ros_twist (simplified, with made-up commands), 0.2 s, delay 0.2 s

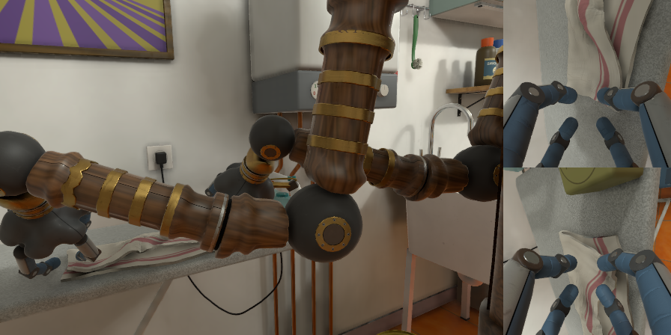R 449 316 943, 69 4 -72, -45 81 -38, 45, tips 0 -33 179, 32 0 179, 0 32 179, -32 0 179. L 462 657 946, 73 -10 -68, -52 -73 -45, 45, tips 0 32 179, 32 0 179, 0 -33 179, -33 0 179. Camera -236 591 1181, 88 -44 -15, -45 -89 -4

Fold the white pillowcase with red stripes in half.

right_twist: {linear: {x: 0.068, y: -0.042, z: 0.048}, angular: {x: -0.07, y: 0.64, z: 0.08}}
right_gripper: {position: 0.045}
right_thumb: {thumb_x: 0.000, thumb_y: 0.000, thumb_z: 0.000}
right_index: {index_x: 0.000, index_y: 0.000, index_z: 0.000}
right_middle: {middle_x: 0.000, middle_y: 0.000, middle_z: 0.000}
right_ring: {ring_x: 0.000, ring_y: 0.000, ring_z: 0.000}
left_twist: {linear: {x: 0.043, y: -0.027, z: 0.051}, angular: {x: 0.09, y: 0.66, z: -0.03}}
left_gripper: {position: 0.046}
left_thumb: {thumb_x: 0.000, thumb_y: 0.000, thumb_z: 0.000}
left_index: {index_x: 0.000, index_y: 0.000, index_z: 0.000}
left_middle: {middle_x: 0.000, middle_y: 0.000, middle_z: 0.000}
left_ring: {ring_x: 0.000, ring_y: 0.000, ring_z: 0.000}
